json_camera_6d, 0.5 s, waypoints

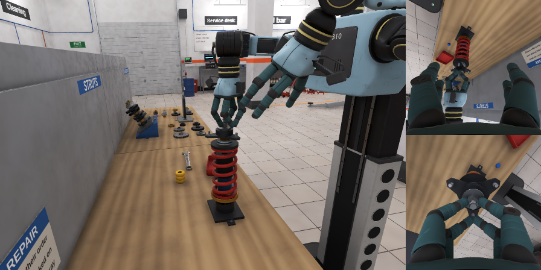R 78 -37 692, 3 95 31, 74 -23 63, 14, tips 19 -15 130, 19 15 130, -19 6 127, -19 -6 127. L 144 -72 499, -33 69 64, -73 24 -64, 112, tips 19 66 131, 19 -66 131, -19 -66 131, -19 66 131. Base. Camera 1264, -3 -95 -31
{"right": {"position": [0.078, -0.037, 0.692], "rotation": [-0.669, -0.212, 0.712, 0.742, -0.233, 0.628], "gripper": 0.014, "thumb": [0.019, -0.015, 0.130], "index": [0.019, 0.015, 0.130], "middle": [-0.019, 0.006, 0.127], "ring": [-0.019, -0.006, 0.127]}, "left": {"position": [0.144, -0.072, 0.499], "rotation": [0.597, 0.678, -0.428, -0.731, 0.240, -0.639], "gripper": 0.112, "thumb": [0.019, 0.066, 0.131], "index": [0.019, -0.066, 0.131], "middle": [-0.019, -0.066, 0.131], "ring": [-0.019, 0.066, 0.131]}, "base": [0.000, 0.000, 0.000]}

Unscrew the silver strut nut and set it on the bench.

{"right": {"position": [0.077, -0.036, 0.692], "rotation": [-0.681, -0.208, 0.703, 0.732, -0.234, 0.640], "gripper": 0.023, "thumb": [0.019, -0.020, 0.130], "index": [0.019, 0.020, 0.130], "middle": [-0.019, 0.014, 0.129], "ring": [-0.019, -0.014, 0.129]}, "left": {"position": [0.144, -0.072, 0.499], "rotation": [0.598, 0.678, -0.428, -0.730, 0.240, -0.639], "gripper": 0.112, "thumb": [0.019, 0.066, 0.131], "index": [0.019, -0.066, 0.131], "middle": [-0.019, -0.066, 0.131], "ring": [-0.019, 0.066, 0.131]}, "base": [0.000, 0.000, 0.000]}
